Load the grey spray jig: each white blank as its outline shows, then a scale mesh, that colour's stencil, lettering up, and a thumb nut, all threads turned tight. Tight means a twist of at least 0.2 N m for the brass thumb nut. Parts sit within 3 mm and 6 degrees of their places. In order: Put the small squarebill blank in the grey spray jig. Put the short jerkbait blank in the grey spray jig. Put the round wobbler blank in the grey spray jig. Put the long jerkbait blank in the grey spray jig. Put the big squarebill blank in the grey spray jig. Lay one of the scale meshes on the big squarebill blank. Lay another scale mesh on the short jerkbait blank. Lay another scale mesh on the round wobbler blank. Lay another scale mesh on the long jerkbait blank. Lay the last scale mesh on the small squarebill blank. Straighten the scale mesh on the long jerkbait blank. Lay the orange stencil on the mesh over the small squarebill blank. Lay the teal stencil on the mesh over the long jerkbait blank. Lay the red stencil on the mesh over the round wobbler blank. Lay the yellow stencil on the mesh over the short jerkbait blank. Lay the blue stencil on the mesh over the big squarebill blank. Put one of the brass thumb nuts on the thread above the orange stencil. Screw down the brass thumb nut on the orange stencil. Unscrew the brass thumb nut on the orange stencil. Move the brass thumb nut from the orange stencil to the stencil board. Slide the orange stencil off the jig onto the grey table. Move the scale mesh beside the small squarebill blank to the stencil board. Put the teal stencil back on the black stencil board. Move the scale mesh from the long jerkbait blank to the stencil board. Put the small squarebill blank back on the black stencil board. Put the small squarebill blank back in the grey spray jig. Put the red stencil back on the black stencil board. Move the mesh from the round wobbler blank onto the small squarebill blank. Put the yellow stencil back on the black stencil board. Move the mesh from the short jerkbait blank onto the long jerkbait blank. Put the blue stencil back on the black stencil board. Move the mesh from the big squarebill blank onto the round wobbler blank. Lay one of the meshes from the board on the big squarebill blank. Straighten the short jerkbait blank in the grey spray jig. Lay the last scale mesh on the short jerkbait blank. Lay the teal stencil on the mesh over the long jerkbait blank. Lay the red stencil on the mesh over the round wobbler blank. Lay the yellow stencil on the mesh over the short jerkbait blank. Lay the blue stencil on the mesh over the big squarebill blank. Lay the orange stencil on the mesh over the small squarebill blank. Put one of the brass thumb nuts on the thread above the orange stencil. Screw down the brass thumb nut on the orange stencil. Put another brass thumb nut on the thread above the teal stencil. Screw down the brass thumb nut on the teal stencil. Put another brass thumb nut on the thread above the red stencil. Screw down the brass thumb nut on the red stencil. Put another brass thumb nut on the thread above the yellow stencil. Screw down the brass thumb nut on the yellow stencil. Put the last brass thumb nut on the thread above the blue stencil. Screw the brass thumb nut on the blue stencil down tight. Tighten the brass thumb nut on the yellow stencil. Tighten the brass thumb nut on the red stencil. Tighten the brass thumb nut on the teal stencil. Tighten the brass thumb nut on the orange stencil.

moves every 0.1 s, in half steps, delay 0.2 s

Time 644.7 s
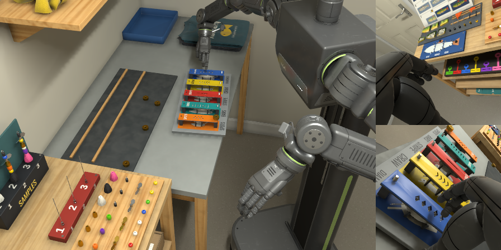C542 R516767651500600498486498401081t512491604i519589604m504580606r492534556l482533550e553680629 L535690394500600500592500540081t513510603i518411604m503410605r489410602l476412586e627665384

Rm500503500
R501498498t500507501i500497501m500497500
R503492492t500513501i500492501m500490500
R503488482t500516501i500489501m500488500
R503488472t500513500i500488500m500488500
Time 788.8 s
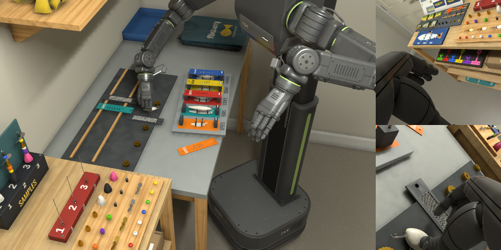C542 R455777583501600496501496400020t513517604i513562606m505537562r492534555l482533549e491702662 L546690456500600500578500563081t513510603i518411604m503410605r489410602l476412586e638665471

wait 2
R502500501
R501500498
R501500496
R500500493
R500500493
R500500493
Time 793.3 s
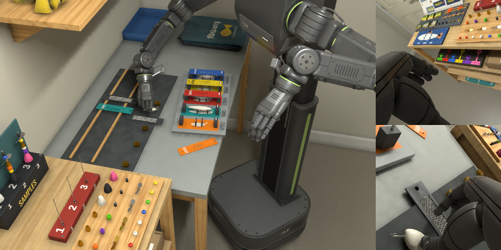C542 R455777581500600496507496400019t512517604i513562606m505537562r492534555l482533549e490704660 L546690456500600500578500563081t513510603i518411604m503410605r489410602l476412586e638665471

hold
R501500496t500499501
hold
hold
hold
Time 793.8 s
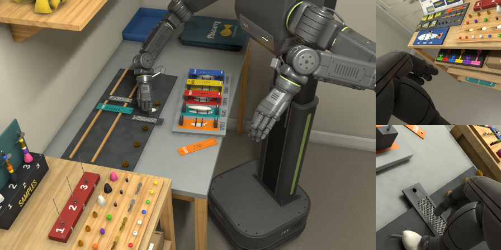C542 R455777580500600496506496400019t513517604i513562606m505537562r492534555l482533549e490704659 L546690456500600500578500563081t513510603i518411604m503410605r489410602l476412586e638665471

Rt499499500
hold
R500498503
R500496503
R500494503
R502494501
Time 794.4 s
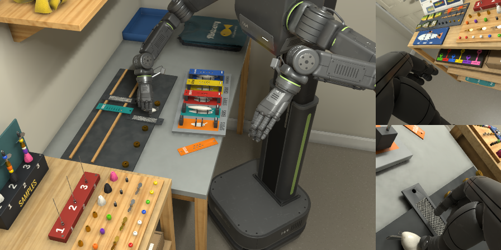C542 R455777580500600496507496400020t513517605i513562606m505537562r492534555l482533549e490704659 L546690456500600500578500563081t513510603i518411604m503410605r489410602l476412586e638665471

R502492501
R500490503
R500492510
R501494518500502500500
R502496524
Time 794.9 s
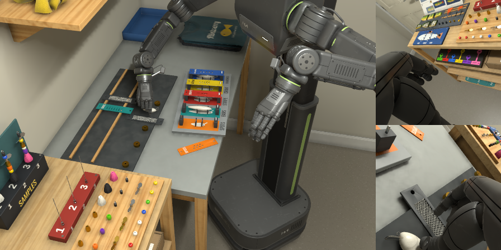C542 R454776580500600496507496400020t512516605i513562606m505537562r492534555l482533549e490703660 L546690456500600500578500563081t513510603i518411604m503410605r489410602l476412586e638665471

R502498524500504500500
R502498524
R501498523500504500500
R501498516
R501498508
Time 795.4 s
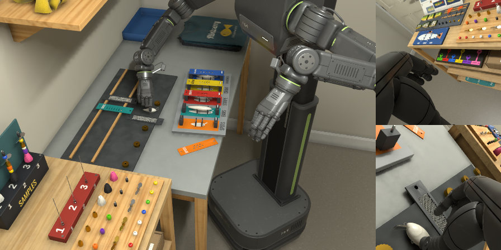C542 R455775585500600496504496400020t512516605i513562606m505537562r492534555l482533549e491701664 L546690456500600500578500563081t513510603i518411604m503410605r489410602l476412586e638665471

hold
hold
R502500501
R503506502500498500500
R503512502
R503520502
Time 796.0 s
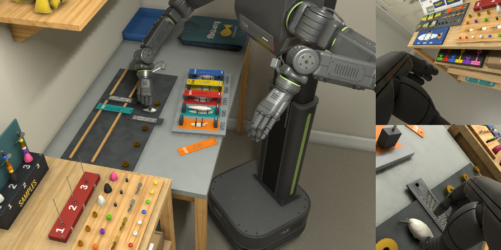C542 R455775586500600496504496400020t512516605i513562606m505537562r492534555l482533549e491701664 L546690456500600500578500563081t513510603i518411604m503410605r489410602l476412586e638665471

R502526501
R502526501
R502522501t500504500i499496500
R502512501500500497500t500506500i499494500
Rt500506500i500493500
